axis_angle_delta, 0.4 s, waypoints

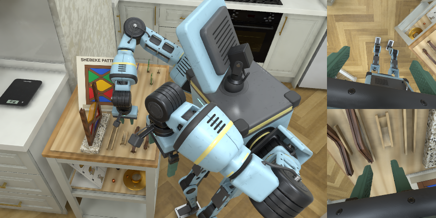R 357 -305 993, -13 -22 -97, 86 -51 0, 34. L 402 141 1323, 1 0 -100, 0 -100 0, 110. Base. Camera 599 499 1919, -34 -62 -71, -90 44 4

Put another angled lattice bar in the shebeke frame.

right position: -2.3 3.6 -5.0
left position: 0.0 0.0 0.0
base: 0.0 0.0 0.0
